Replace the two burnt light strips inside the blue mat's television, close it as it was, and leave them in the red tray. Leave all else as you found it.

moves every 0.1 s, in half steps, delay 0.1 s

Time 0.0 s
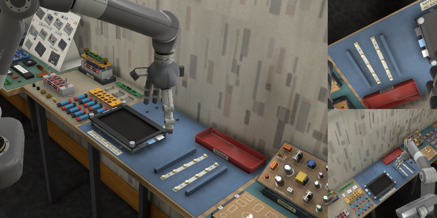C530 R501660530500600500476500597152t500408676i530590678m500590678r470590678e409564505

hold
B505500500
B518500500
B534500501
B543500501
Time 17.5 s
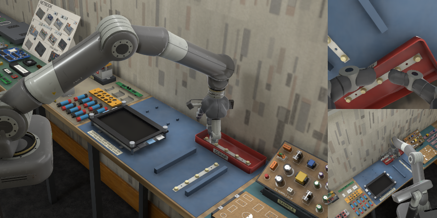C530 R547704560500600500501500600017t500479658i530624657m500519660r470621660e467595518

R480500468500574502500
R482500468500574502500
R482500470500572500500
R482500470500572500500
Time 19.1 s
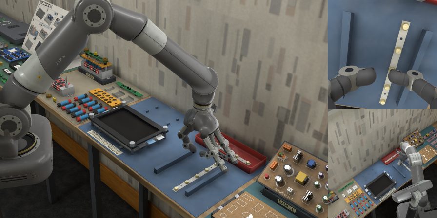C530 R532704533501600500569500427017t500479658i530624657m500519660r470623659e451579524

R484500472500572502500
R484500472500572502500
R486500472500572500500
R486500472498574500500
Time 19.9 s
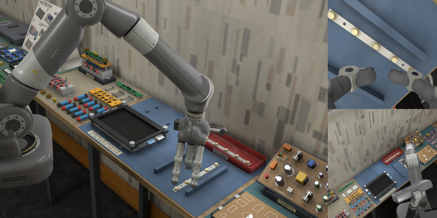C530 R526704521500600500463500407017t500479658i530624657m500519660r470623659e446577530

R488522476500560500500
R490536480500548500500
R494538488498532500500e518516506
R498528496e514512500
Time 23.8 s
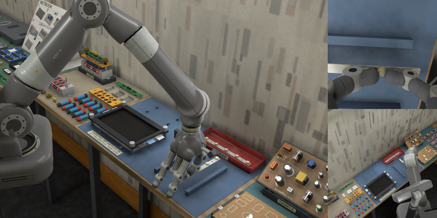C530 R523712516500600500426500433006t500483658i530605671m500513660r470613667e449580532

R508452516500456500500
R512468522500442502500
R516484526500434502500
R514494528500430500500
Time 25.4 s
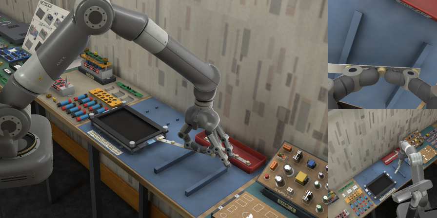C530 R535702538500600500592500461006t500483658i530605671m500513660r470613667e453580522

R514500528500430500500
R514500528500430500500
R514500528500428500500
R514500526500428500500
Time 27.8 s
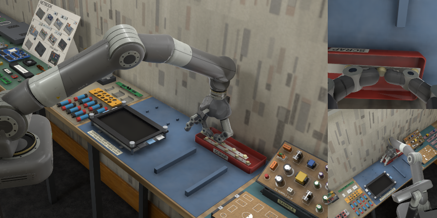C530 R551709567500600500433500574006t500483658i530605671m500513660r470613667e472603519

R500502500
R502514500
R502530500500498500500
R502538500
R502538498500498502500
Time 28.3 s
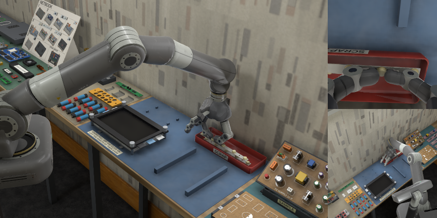C530 R551712568500600500432500574006t500483658i530605671m500513660r470613667e473605520

R500528498
R500520500
R500508500
hold
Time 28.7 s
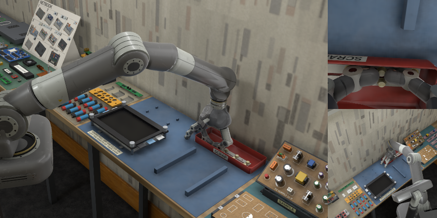C530 R551719567499600500432499573006t500483658i530605671m500513660r470613667e475608520

hold
R500502500t500502499m500497499r500501499
Rt500501500m500499500r500501500
Rt500499500m500501500
Rt500497500m500502500
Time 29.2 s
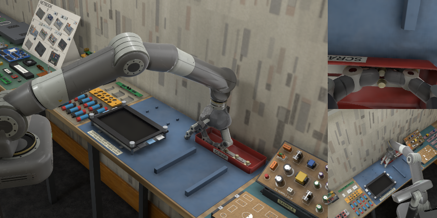C530 R551719567499600501432499573006t500483658i530606671m500513661r470614666e476609520

Rt500496500m500504500r500499501
Rt500495500m500505500
Rt500489501i500507496m500512500r500507495
Rt500491500i500513491r500507494
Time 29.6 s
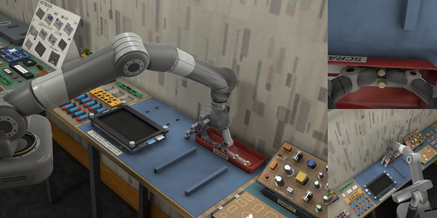C530 R551719567499600501432499573018t500478658i530607670m500519660r470613667e476609520

Ri500515489r500506495
Rt500496500i500514489m500504500r500505496
Rt500497500i500508493r500506495
Rm500502500r500505496
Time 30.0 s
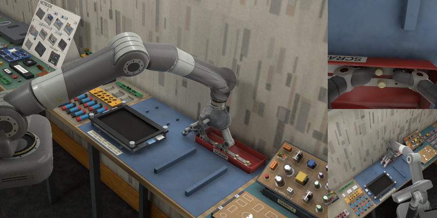C530 R551719567499600500432499573031t500472658i530624658m500526660r470618663e475608520

Rm500502500r500505496
R500494500r500505496
R498484500500502500500r500505496
R492458502502508500500t500500501m500500501
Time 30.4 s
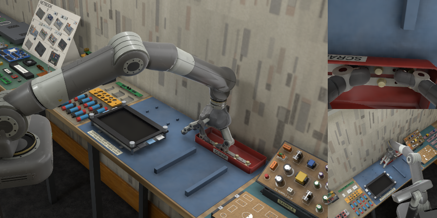C530 R551718567499600500432499573034t500470658i530624657m500527660r470622660e475608520

R482434506502518500500t500501500m500499500r500502498
R462436512500538500500r500502498
R444456518500556502500
R434476522502566502500r500503497
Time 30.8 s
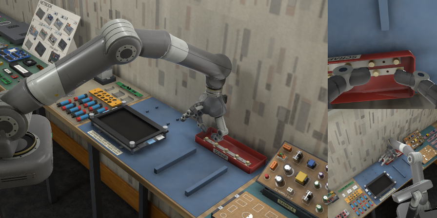C530 R545706569500600501450499586033t500471658i530624657m500527660r470622659e470599520

R432488522502570502500e462452504
R430496522502570502500
R430500524502570502500
R428500524502572500500
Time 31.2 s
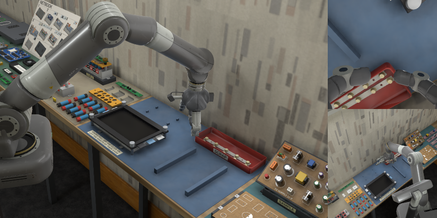C530 R530704574500600503501497600032t500471658i530624657m500527660r470622659e461588521

R428500522502572500500
R428500522502572500500
R432500522502568500500
R444498520502556500500
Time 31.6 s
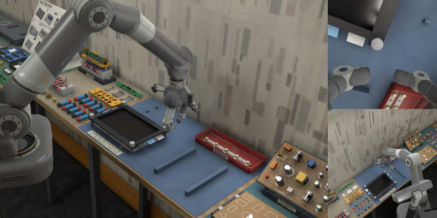C530 R514704580503600504554495584032t500471658i530624657m500527660r470622659e450579526

R460498514500542500500
R478500506500522500500
hold
hold
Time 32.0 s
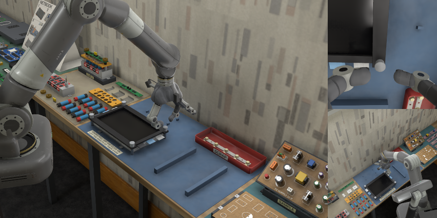C530 R506704582504600504574494567032t500471658i530624657m500527660r470622659e443574530

hold
R500518500
R500534500500500502500
R500530500
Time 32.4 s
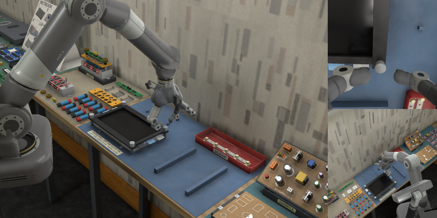C530 R506706582504600504574495567032t500471658i530624657m500527660r470622659e444575530

R500518500
R498508500
hold
hold
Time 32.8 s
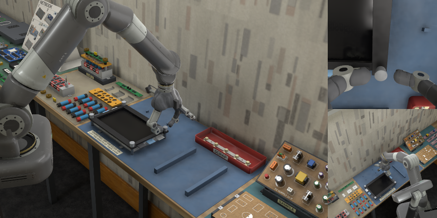C530 R506710582503600504574495567032t500471658i530624657m500527660r470622659e446577531

hold
Rt500505500m500495500r500503497
hold
Rm500495500
Rt500503500m500495500r500503497
Rt500503500m500495500
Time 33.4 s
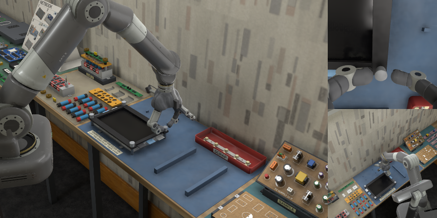C530 R506710582503600504574495567023t500475658i530624657m500522660r470621660e446577531

Rt500503500m500495500
Rt500504499m500495500
Rt500499499m500495500
Rt500502498i500500501m500496498
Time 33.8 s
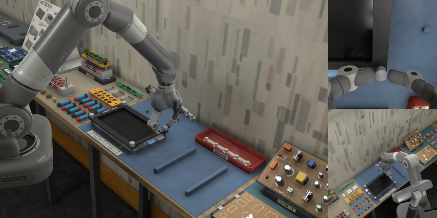C530 R506710582503600504574495567016t500477658i530624657m500517660r470621660e446577531

Rt500508495i500497503m500487492r500500499
Rt500515492i500493506m500479486r500497503
Rt500516492i500493506m500477485r500494505
R500492500t500516492i500492506m500477486r500494505
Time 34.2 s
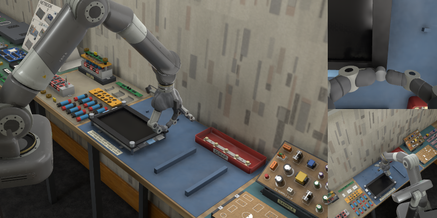C530 R506710582503600504574495567012t500479657i530620661m500514659r470617663e446577531

R500478500i500492506m500476486r500493505
R500466500t500516491i500492506r500494504
R500458500t500515492i500492505m500476484r500496503
R500470500i500492505r500495503
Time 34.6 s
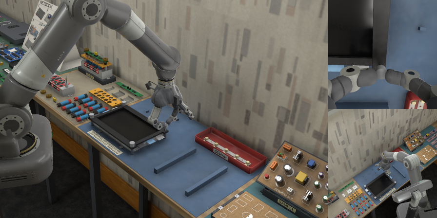C530 R506704582503600504574495567010t500481657i530610668m500514660r470610669e443574530

R500486500i500492505
R500498500i500492505r500498501
Ri500492504m500475483r500497502
hold
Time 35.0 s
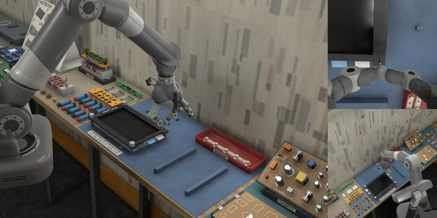C530 R506702582503600504574495567010t500481657i530602673m500514660r470606671e442574529

Rt500512494i500496502m500480487r500496502
R500498500t500508496i500496502m500485491r500499501
R504496488t500506497m500488493r500499500
R512498466t500505498m500490494
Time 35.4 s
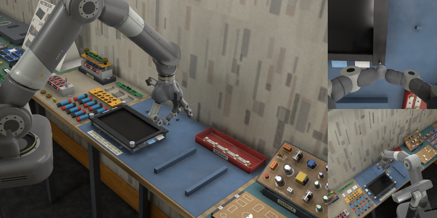C530 R506702582503600504574495567010t500481658i530596676m500514660r470603673e443574529

R522500440t500504498m500492495r500502499
R527500420t500503499m500493496r500498501
R529500410m500494496r500498501
R531500406t500502499i500500499m500495497r500501499
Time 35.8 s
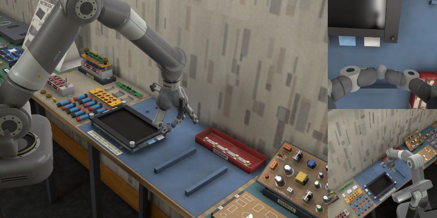C530 R512701565503600504574495567010t500480658i530594677m500514660r470601674e443572522

R533500404i500501499r500501499
R533500404498500500500i500503498m500496498
R531500406i500505498
R531502408t500502499i500505498
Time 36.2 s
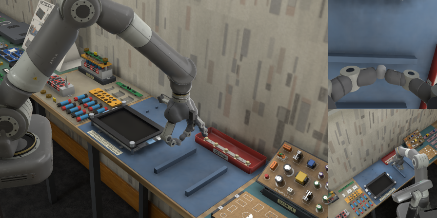C530 R520702544503600503574495568010t500480658i530596675m500514660r470602673e445572513

R529514414i500505498m500497498
R528532424i500504498r500501499
R520548444
R512560468i500503498r500502499
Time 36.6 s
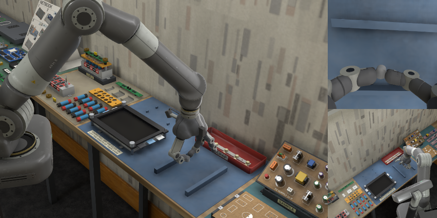C530 R525706528503600503574495567010t500480658i530601673m500514660r470602673e448574508

R504554484r500502499
R502532494i500502499
R500516500
R500514502
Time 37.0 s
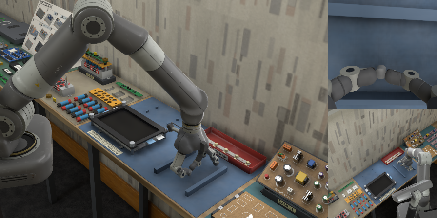C530 R526716525503600503574496567010t500480658i530604672m500514659r470604672e455579506

R500512500
R498506500
hold
hold
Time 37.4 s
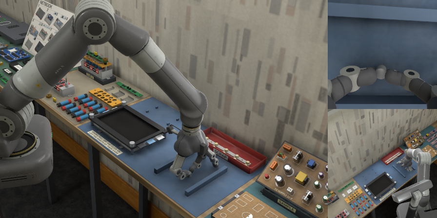C530 R526718525503600503574495567010t500480658i530604672m500514659r470604672e455580506

hold
Rt500501499m500498499
Rt500500501m500499500
Rt500498500m500502500
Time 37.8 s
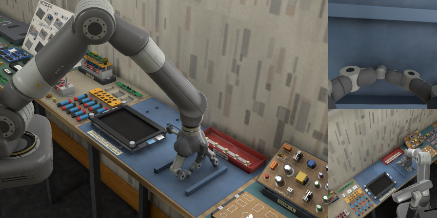C530 R526718526503600503574495567011t500480658i530604672m500514659r470604672e455580506

Rt500497500m500503500
Rt500495500m500505500
Rt500492500i500506497m500509500r500506496
Ri500513492m500510501r500513491
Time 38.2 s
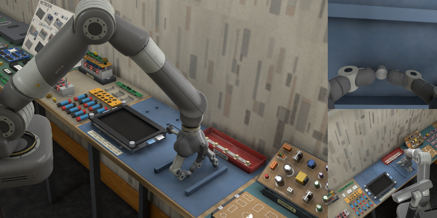C530 R526718525503600503574496567017t500477658i530605671m500518659r470604672e455580506

Ri500515489r500515489
Ri500510492r500513490
Ri500505496r500509493
Ri500505496
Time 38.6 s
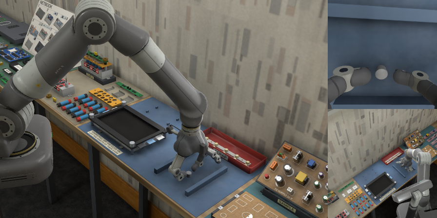C530 R526718525503600503574495567032t500471658i530617664m500526660r470621660e455580506

Rr500503498
R500496500i500505496r500501499
R500488500i500504496
R498470504
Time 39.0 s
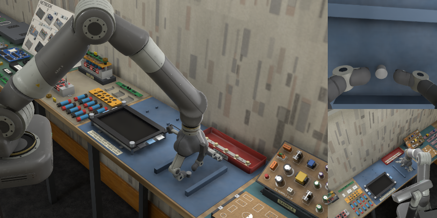C530 R526717526503600503574495567032t500471658i530622660m500526660r470622659e455579506

R494446512i500504497r500504496
R482438530i500503497r500505496
R466448554i500503497
R456468572
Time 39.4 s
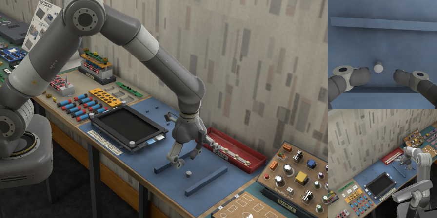C530 R523706530504600503574495567032t500471658i530624658m500526660r470623659e449575507

R451486584r500501499
R447498588
R447500590
R447500588
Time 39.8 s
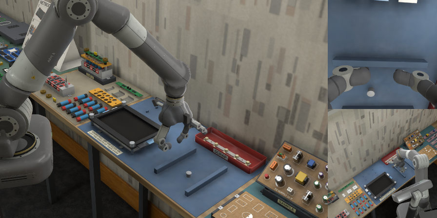C530 R512704549504600503574495567032t500471658i530624657m500526660r470625657e442570515

R447500588
R447500588
R447500590
R447500590
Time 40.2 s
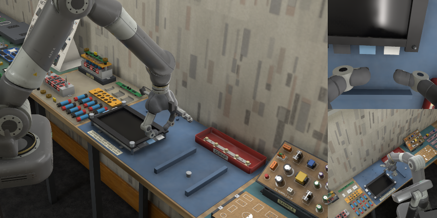C530 R498703572504600503574495567032t500471658i530624657m500526660r470625657e437569525

R447500588
R447500588
R447500588
R447500588
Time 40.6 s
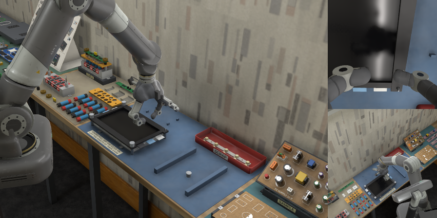C530 R488704589503600503574496567032t500471658i530624657m500526660r470625657e434570532

R447500588
R447500588
R447500588
R447500588502500500500
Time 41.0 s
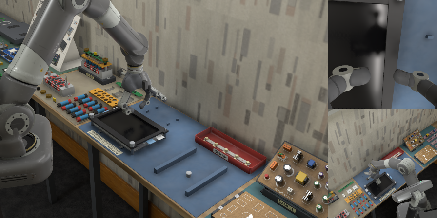C530 R476704609503600503574496567032t500471658i530624657m500526660r470625657e432572541

R449502586
R455506578
R462514562
R476522540
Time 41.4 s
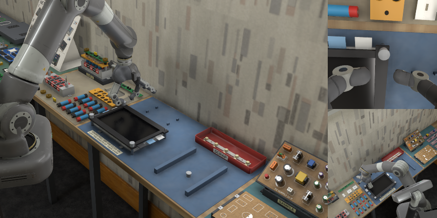C530 R465705627503600503574496567032t500471658i530624657m500526660r470625657e429576552

R492528516
R498524502
R500510498
hold
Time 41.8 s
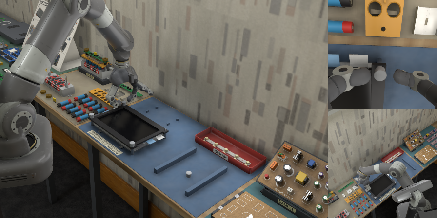C530 R463710631503600503574495567032t500471658i530624657m500526660r470625657e430580557

hold
hold
Rt500505500m500495500
hold
Rt500505500m500495500
